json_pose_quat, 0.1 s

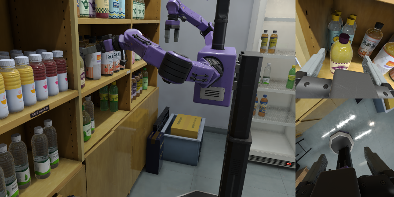R 347 -274 1262, 0 0 -100, -34 -94 0, 94. L 594 292 1240, 96 2 -28, 2 -100 0, 94. Base. Camera 4 1291 1383, 28 -91 -31, -95 -31 4
{"right": {"position": [0.347, -0.274, 1.262], "rotation": [0.001, -0.985, 0.173, 0.002], "gripper": 0.094}, "left": {"position": [0.594, 0.292, 1.240], "rotation": [0.007, -0.799, -0.010, -0.601], "gripper": 0.094}, "base": [0.000, 0.000, 0.000]}

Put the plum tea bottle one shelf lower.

{"left": {"position": [0.597, 0.292, 1.240], "rotation": [0.007, -0.795, -0.010, -0.606]}}
